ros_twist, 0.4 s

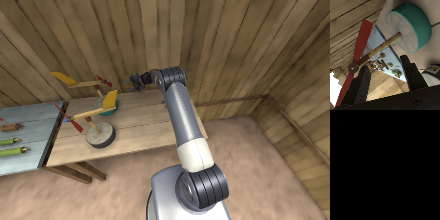R 731 260 214, 24 86 -44, -32 -36 -87, 48. Base. Head -12 52. Camera 16 138 809, 61 -13 -78, -20 -98 0

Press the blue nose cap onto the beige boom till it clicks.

twist: {linear: {x: -0.022, y: -0.145, z: -0.088}, angular: {x: -0.61, y: -0.25, z: 0.21}}
gripper: {position: 0.048}
cmd_vel: {linear: {x: 0.000, y: 0.000}, angular: {z: 0.000}}
head: {pan: 0.00, tilt: 0.00}
